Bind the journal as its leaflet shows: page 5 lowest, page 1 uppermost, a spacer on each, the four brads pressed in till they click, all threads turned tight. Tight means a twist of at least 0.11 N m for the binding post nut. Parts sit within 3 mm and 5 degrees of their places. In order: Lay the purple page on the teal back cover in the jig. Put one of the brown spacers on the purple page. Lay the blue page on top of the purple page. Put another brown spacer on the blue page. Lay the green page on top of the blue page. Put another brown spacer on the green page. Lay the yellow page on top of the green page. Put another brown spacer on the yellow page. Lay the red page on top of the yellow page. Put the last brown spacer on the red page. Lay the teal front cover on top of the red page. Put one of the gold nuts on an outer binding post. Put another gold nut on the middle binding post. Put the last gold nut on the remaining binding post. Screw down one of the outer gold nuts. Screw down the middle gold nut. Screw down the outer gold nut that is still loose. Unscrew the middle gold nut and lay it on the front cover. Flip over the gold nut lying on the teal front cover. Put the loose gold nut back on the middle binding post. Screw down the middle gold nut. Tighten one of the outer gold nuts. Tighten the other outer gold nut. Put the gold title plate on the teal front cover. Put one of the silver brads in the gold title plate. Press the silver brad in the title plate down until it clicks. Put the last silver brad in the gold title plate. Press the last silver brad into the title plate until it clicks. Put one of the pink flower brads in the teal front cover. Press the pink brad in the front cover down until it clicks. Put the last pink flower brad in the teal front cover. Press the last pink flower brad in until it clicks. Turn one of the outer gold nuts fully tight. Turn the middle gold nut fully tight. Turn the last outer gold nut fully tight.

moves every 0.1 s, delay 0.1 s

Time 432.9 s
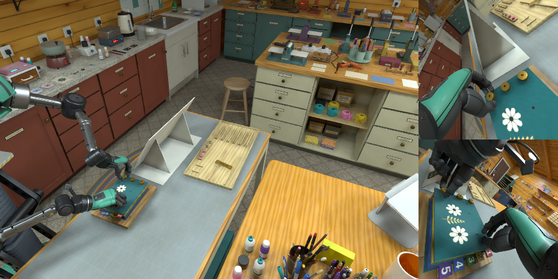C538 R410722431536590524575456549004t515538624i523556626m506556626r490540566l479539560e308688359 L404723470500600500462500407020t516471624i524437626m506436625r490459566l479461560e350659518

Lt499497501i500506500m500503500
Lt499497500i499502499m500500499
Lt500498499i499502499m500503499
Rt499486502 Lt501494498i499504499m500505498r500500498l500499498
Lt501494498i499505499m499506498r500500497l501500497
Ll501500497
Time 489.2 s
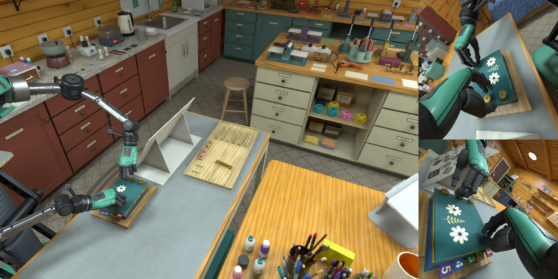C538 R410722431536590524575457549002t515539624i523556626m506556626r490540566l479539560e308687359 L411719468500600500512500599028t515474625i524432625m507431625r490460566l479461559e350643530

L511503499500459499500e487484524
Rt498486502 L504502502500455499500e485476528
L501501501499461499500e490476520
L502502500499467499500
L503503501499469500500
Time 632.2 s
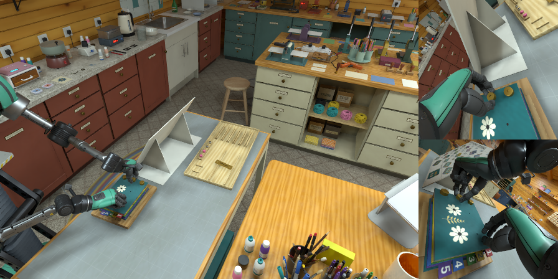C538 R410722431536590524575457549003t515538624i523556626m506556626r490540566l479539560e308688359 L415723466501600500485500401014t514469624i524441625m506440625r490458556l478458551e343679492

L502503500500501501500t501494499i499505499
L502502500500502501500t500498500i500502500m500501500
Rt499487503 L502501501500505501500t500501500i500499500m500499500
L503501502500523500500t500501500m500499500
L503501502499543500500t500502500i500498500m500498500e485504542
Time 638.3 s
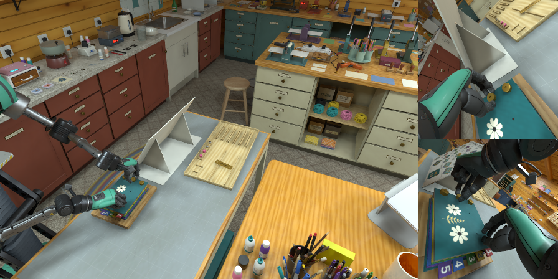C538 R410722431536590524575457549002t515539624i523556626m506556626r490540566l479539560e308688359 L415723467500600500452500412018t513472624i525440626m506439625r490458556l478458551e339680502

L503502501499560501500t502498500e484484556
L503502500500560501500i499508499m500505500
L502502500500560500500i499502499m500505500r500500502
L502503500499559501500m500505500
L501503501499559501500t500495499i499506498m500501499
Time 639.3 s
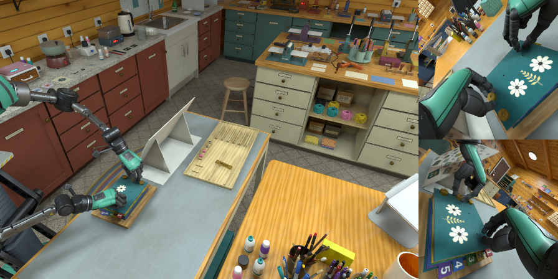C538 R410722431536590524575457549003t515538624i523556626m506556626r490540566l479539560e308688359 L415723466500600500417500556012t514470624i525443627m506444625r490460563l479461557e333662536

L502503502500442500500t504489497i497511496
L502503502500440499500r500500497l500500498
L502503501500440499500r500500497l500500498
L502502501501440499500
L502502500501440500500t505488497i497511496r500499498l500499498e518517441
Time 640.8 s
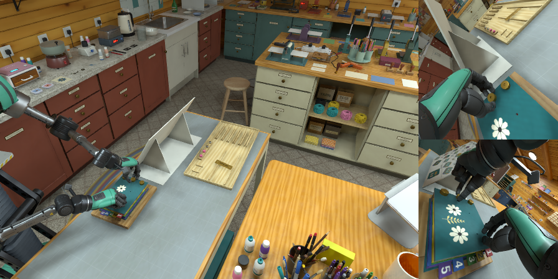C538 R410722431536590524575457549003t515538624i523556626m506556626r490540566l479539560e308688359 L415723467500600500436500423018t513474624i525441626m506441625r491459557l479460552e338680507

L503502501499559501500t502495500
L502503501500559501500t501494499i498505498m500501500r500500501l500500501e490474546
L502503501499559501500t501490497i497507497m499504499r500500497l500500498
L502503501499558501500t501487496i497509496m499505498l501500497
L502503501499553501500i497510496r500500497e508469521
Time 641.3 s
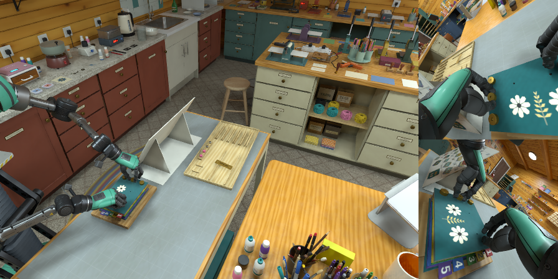C538 R410722431536590524575457549003t515538624i523556626m506556626r490540566l479539560e308688359 L415723466500600501400500503014t515471625i526443627m507441625r490460566l478461559e332669531

L503503502499532500500t500489497m500505498r500500497l501499498
L504504503499507500500l501499498
L503504503499478501500r500500497l500500498e493515493
L503504503499455501500l500500498
Rt498486503 L504503503499442500500r500499497l500500498
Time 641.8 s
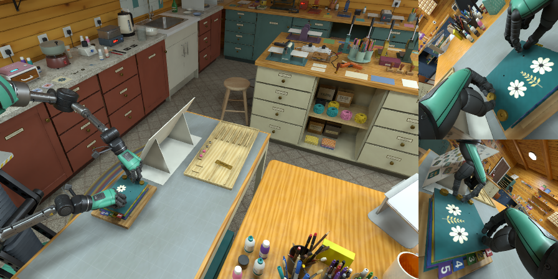C538 R410722431536590524575457549003t515539624i523556626m506556626r490540566l479539560e308688359 L414723466500600500416500555013t514470624i525443626m506442625r490460561l479460555e333663536

L504503503500439499500
L503503503501439499500r500499498l500499498
L503503503501439500500
Rt498486502 L503503502501439500500e517518443
L502503502501440500500r500499499l500499499
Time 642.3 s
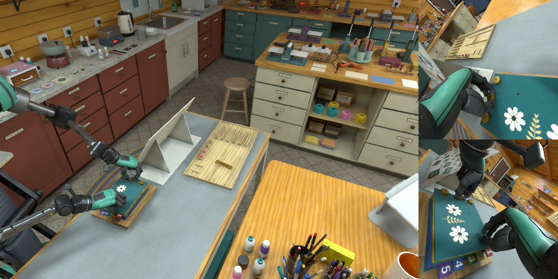C538 R410722431536590524575457549002t515539624i523556626m506556626r490540566l479539560e308688359 L415723466500600499411500454013t513470624i525444626m506441625r490459557l478459552e334677518

L502503501501440500500
L501503500501444501500
L500503500501464501500i498507497r500499499
L501503500501485501500
hold
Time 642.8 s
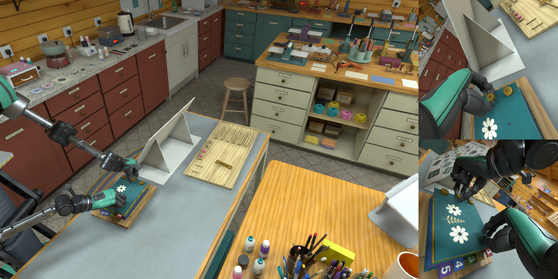C538 R410722431536590524575457549003t515538624i523556626m506556626r490540566l479539560e308688360 L416723467500600500482500402013t512470624i525444626m506441625r490458556l478458551e343679493

Rt498487503
L502503500500501500500
L502503500500502500500t501494499i499504499m500503499
L502502500500503500500t499500500i500501500m500501500
L502501501500515500500t500501500i500499500m500499500
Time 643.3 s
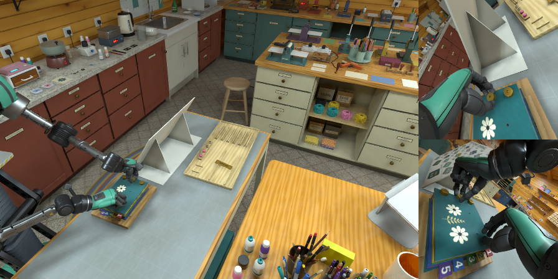C538 R410722431536590524575457549003t515538624i523556626m506556626r490540566l479539560e308688359 L415723467500600500485500401013t512470624i525444626m506441625r490457556l478458551e343679492

L503502501499535500500t500502500i500499500m500498500e489504535
L503502501499552501500t500502500i499498500m500498500
L502502502500558501500t500503500i500497500m500497500
L502502501500560501500t503497500i499508499m500505500r500502510l501503509
L503502501499560501500t503497500m500505500e484483555
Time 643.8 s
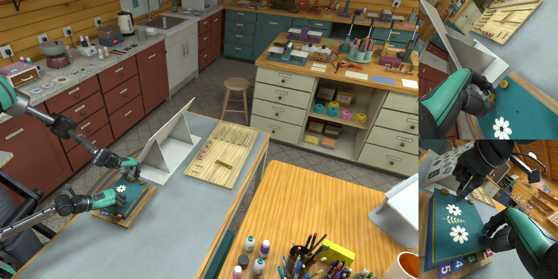C538 R410722431536590524575457549002t515539624i523556626m506556626r490540566l479539560e308688359 L415723467500600500438500421018t512473625i525441626m506439625r490457556l478458551e337679509

Rt499487503 L503502500499560501500i499506499m500505500
L502503500499560500500i498502499m500506500
L501503500499559500500m500503500
L501503500499558501500t500493499i498509498m500502499l500500499e504468527
L502502500499546501500t500489497i498513496m500503497r500500498l500500498e511469518
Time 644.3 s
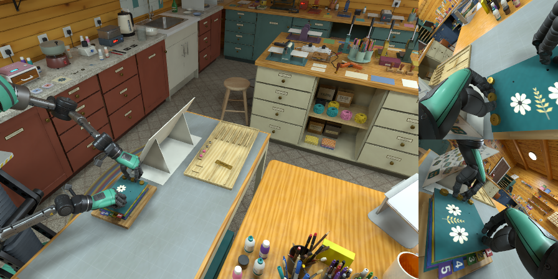C538 R410722431536590524575457549003t515539624i523556626m506556626r490540566l479539560e308688359 L415723466500600501402500521015t515472625i525442627m506444627r490459566l479461560e331669532

L502503501t501487496i497515495m500506496r500500497l501500497
L502504501499496500500i496513495e497504500
L502503502499468500500i496511496r500500497l501499497e491521491
L502503503499450500500t504487497r500500497
L502503503500441500500l500500498
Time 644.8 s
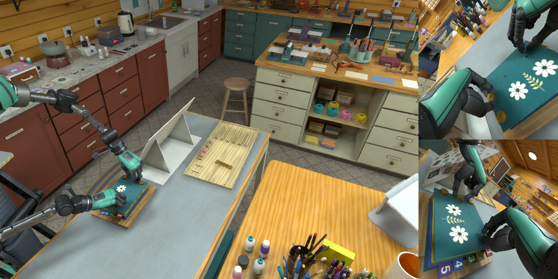C538 R410722431536590524575457549002t515539624i523556626m506556626r490540566l479539560e308688359 L415723466500600500410500543012t512471624i525444627m507443625r490460563l479461556e332664535

L502502502500439500500m499507497r500500497l500500498
L502502502500439500500
L502502501501440499500r500499497l500499498
L502502501501440500500e517515441
L502502500501440500500
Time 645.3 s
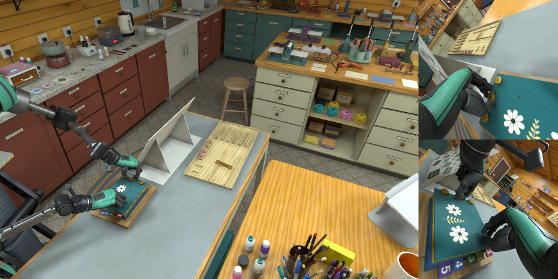C538 R410722431536590524575457549002t515539624i523556626m506556626r490540566l479539560e308688359 L415723467500600499415499447012t513471624i525444627m506444625r490459558l479460553e334678517

L502502500501440500500t505487497m500505498r499499498l500499499
L501502499501451500500t503492498i498506498m500503499r500499499
Lt500499500i500501500m500501500r500500501l500500501
L502501499501503501500t500501500i500499500m500499500l500501501
L503501500500531501500t500502500i500499500m500499499r500501501e492503529
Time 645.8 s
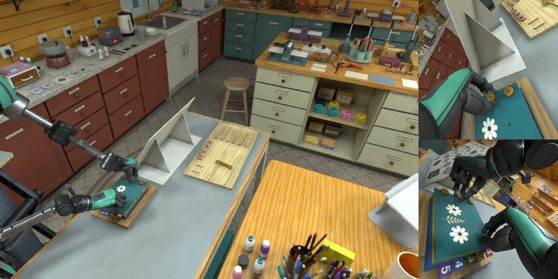C538 R410722431536590524575457549002t515539624i523556626m506556626r490540566l479539560e308688359 L415723467500600500482500402013t513471625i525444627m506443626r490458557l478459552e342679493

L504502501500550501500t500502500i499498499m500499499
L503502501499558500500t500503499i499498499m500498499
L503502501499559500500t502492500i499506498m501500500r500501508l501501507
L503502501499559501500t502492500i499504499m500499500e484483554
L503502501500559501500t501496500i499503499
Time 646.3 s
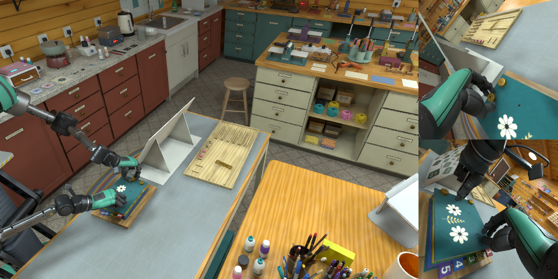C538 R410722431536590524575457549002t515539624i523556626m506556626r490540566l479539560e308688359 L415723467500600500418500442017t514473624i525442626m506440625r491460560l478460554e335679514

L503502501500559501500t501495498i498504498m500501499l500500501
L502503501499558500500t500491497i498507497m500504498r500499498l500500498
Rt498486503 L502503501499558501500t500489497i498509497m500505498r500500497e503469528
L503502502499548501500i498510497l501500497e510468519
L504502503r500500497
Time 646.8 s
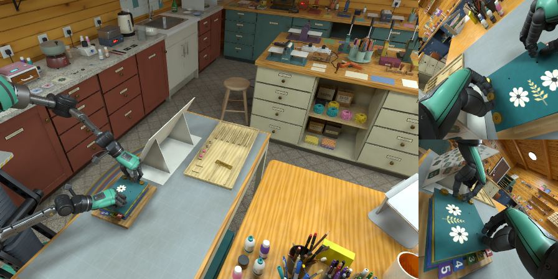C538 R410722431536590524575457549002t515539624i523556626m506556626r490540566l479539560e308688359 L414723466500600501408499539014t514470624i524442626m506441624r490460564l479461558e332666534

Rt498486502 L504503502499498500500l501499498
L503504503499470500500t500490497i498509497r500500497l500500498e492520491
L503503503499450500500
L504503504499441500500r499500497l500500498
L504502503500439499500
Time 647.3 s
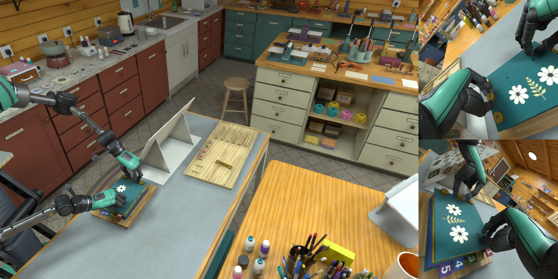C538 R410722431536590524575457549002t515539624i523556626m506556626r490540566l479539560e308688359 L414723466500600500404500528013t513469624i524443626m506440625r491460560l479461555e331667533

L503502503501439500500
L503502502501440500500i498508497r500499498l500499498e515522446
L502503502501441500500t502491498i498507498m500503499
L502502501501441500500t502490498
L501502501501441500500t502492498i499505498m500502499r500498499l500499499
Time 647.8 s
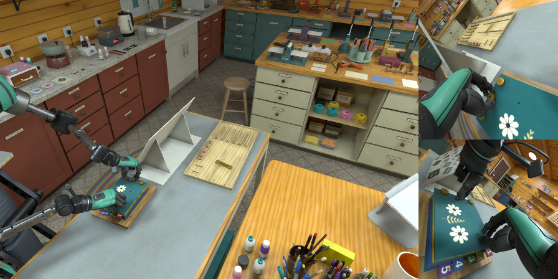C538 R410722431536590524575457549003t515539624i523556626m506556626r490540566l479539560e308688360 L415723467500600499427499432013t513471624i524444626m506442624r490459557l478460552e336679511

L501503500501450501500
L501503499501471501500
hold
hold
L502502501500502500500
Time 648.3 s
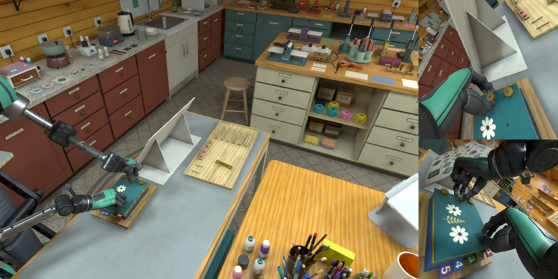C538 R410722431536590524575457549003t515538624i523556626m506556626r490540566l479539560e308688360 L415723467500600500485500401014t513470624i525443626m506441625r490458556l478459551e343679492

Rt499486503 L502501501500507500500t501497499i499502499m500502499e499501508
L503501501500525500500t500501500i500499500m500499500
L503502501499544501500t500501500i500499500
Rt499486503 L502502501499556501500t500501500i500498500m500498500
L502502502500559501500t502499500i499505499r500502510l501502509e482493558
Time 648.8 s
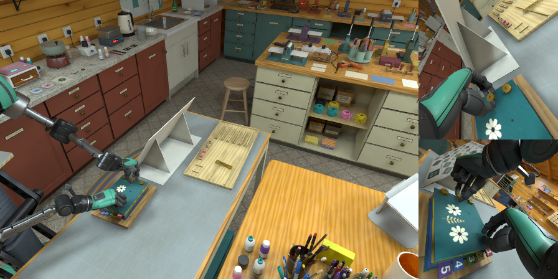C538 R410722431536590524575457549003t515539624i523556626m506556626r490540566l479539560e308688359 L416723467500600500455500411017t513472624i525442626m506439625r490458556l478459551e340680501

L503502501500560500500i499507499
L503502501500560501500i499503499
L502503501499559501500t500493499m500501500r500500502l500500501
L502503501499559501500t499489497i499503498m500503499r500500497l500500498e493471540
L501502501499558501500t499487497i498506498m500505499
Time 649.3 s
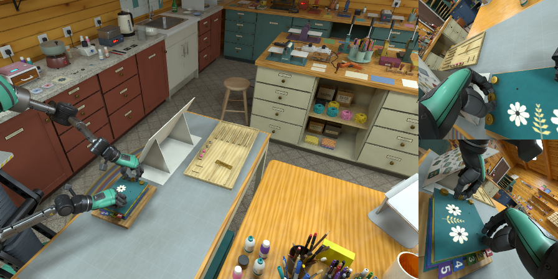C538 R410722431536590524575457549003t515538624i523556626m506556626r490540566l479539560e308688359 L415723466499600501400499491017t516472624i524442626m506439625r490460566l479461559e332673527

L502502501499555501500t500490498i498508498r500500497l501500497e508467522
L504502502498535500500i498509497r500500497
L505502502498511500500m499504498l501499498
Rt498487503 L503504502499481500500t500490497r500500497l500500498e495512495
L503503502500459500500m500502499l500500498e492523487
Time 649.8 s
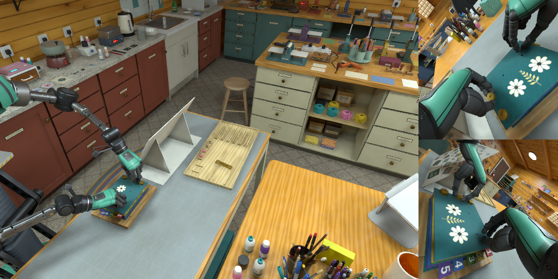C538 R410722431536590524575457549003t515539624i523556626m506556626r490540566l479539560e308688359 L414723466500600500418500557014t515470624i524442626m506441624r490460561l479460556e333661536

L503503503500445500500t501491498i499507498r500499497l500500498
L504502503500441499500t502490498m500503499l500499498
L504502502500441499500r500499498l500499498
Rt498486503 L503502502500441500500t502490497r499499498
L503503502501441500500l500499499e517519445
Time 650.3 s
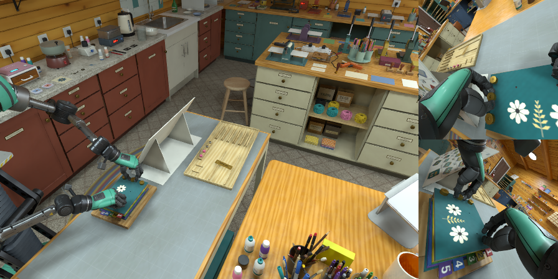C538 R410722431536590524575457549002t515539624i523556626m506556626r490540566l479539560e308687359 L415723466500600499401500486013t513470624i525442626m506441624r490459558l479460553e332674524

L503503501501440500500
Rt498485502 L502503501501441500500t502490498m500501500r500498499l500499499
L502503500501443501500t503491498i498505498r500499499
L501502500501461501500t501496499i499502499
L501501500501485501500t501500500i500499500m500500499r500501501l500501501
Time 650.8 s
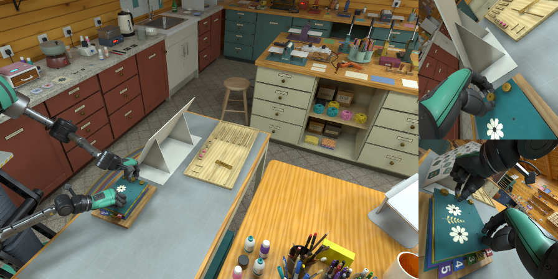C538 R410722431536590524575457549002t515539624i523556626m506556626r490540566l479539560e308688359 L415723467501600499469499405013t512470624i525444626m506441624r490457556l478458551e341680497

L502502501500517500500t500502500i500499500m500500499r500501501e496502516
L503502501500541500500t500502500i500499500m500498500
L503502502500555501500t500503500i500498500m500498500
L503502501500559501500t502498500i499503499m500499501r500501507l501502506
L503503501499560501500i499507499m500503501r500502510l501502508e483487557
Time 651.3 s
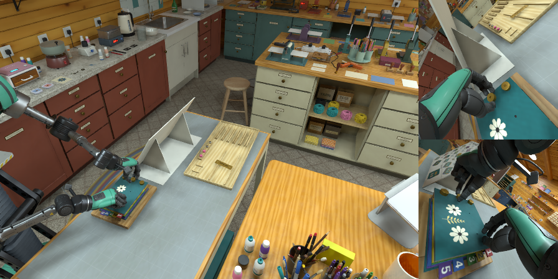C538 R410722431536590524575457549003t515539624i523556626m506556626r490540566l479539560e308688359 L415723467500600500442500418019t512473624i525441626m506439624r490458557l478459552e339680505

L502503500499560501500t502498500i499506500r500501508
L502502500499560501500i499500500m500504500
L501503500499560501500m500505500
L501502500499559501500m500505500
L501502500499558501500t500497500i500504499m500500499e507466525
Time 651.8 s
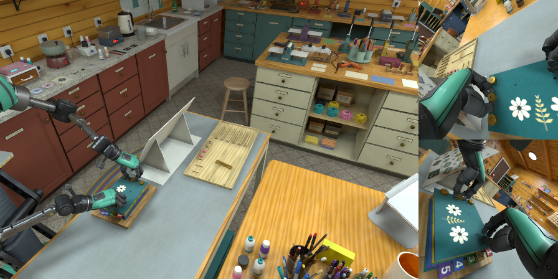C538 R410722431536590524575457549003t515538624i523556626m506556626r490540566l479539560e308688359 L415723466499600501400499507016t515473625i524441626m506443625r490460566l479461560e332670530

L502502500499541500500t500494499i499507498m500501499r500500499l500500499e510472515
L502502500498516500500t501490497i499509497m500503497r500500497l501500497
L501503500499487500500t501488497i498510497m500505498e495510497
L502503501499463500500r500500497l501499497
L502503501499448500500r500500497l501500497
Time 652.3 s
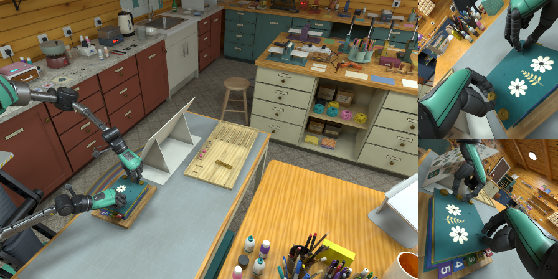C538 R410722431536590524575457549003t515538624i523556626m506556626r490540566l479539560e308688359 L415723466500600501415500552013t514470624i525441626m506444625r490460564l479461557e333662536

Rt499486503 L503502501499442499500r500500497l500500498
L503502501500440499500t503490497r500500497l500500498
L502502500500440499500
L502502500501440500500t504488497r500499497l500499498
L502502500501440500500
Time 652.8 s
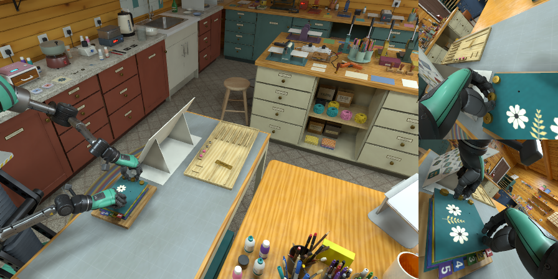C538 R410722431536590524575457549003t515539624i523556626m506556626r490540566l479539560e308688359 L415723467500600499408500462013t513471624i524442626m506444625r490460559l479460554e334676521

L502502499501440500500e520507438
L502502499501441500500r500499499l500499499
L502502499501455500500
L502503499501476500500
L503503499t505488497r499499499l500499499
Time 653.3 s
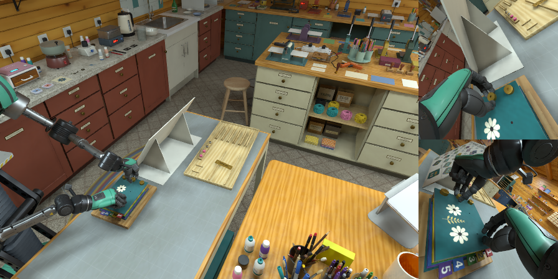C538 R410722431536590524575457549003t515539624i523556626m506556626r490540566l479539560e308688360 L415723467500600500478500402012t513470624i524442626m506444625r490459557l478459552e342679495

hold
hold
L504502499499502501500t503492498i499506498m500503499
L504501499499506501500t501498500i500502500m500501500
L505501500499525500500t500501500i500499500m500499500
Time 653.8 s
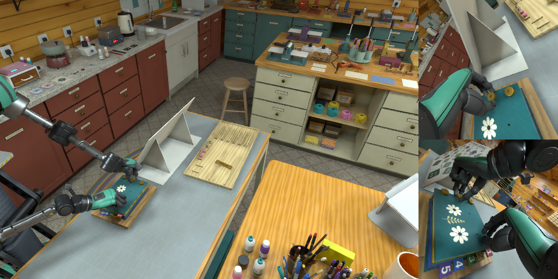C538 R410722431536590524575457549003t515539624i523556626m506556626r490540566l479539560e308688359 L415723467500600500484500401013t514470624i525442626m506444625r490458556l478458551e343679493

L505502501499545500500t500502500m500499500
L504502501500557500500i499498499m500498499e483499555
L502502501500559500500t501498500i499507499m500501500r500502510l501503509e483491557
L502503500500559501500
L502503500499559501500m500499500
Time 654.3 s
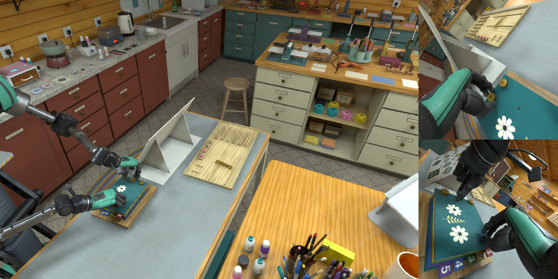C538 R410722431536590524575457549003t515539624i523556626m506556626r490540566l479539560e308688359 L415723467500600500423500436017t514473624i524441626m506442625r490459558l478459553e337678513

L502503500499559501500t500494499i499503498m500501499r500500502l500500501
L501503501499559501500t501489497i498505497m500503498r500500498l500500498e494472540
L501503501499558501500t501486497i498508497m500506498r500500497l501500497
L502502501499555501500t501488497i498509497r500500497e508467522
Rt499486502 L503502501499535500500t501490497r500500497l501499497
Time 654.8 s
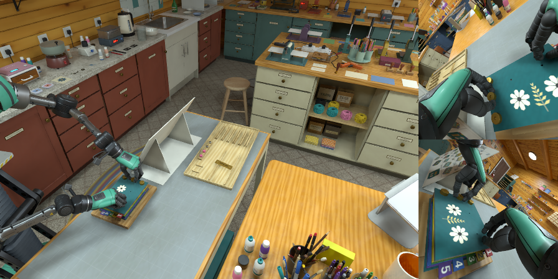C538 R410722431536590524575457549003t515539624i523556626m506556626r490540566l479539560e308688359 L415723466500600501405499531013t515470624i525441626m506442625r490460564l479461558e332666534

L503503502499511500500r500500497
L502504502499481501500l500500498e495512496
L502503502499459501500r500499497l500500498e493523488
L502503502500445500500l500500498
L503502502500441499500r500499497l500499498
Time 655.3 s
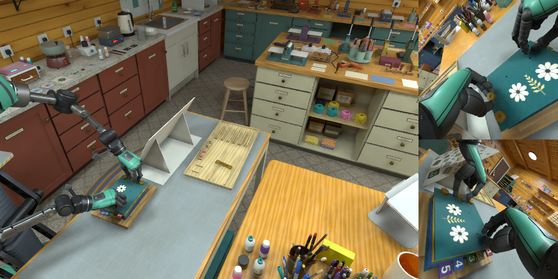C538 R410722431536590524575457549002t515539623i523556626m506556626r490540566l479539560e308688359 L415723466499600500407499536013t514470624i525442626m506442625r490460560l479460554e332665535

L503502502500440499500l500499498
L502503502500440499500
L502503501501440500500t502489497r500499499l500499499e516520443
Rt499486504 L502502501501439500500
L502502501501440501500
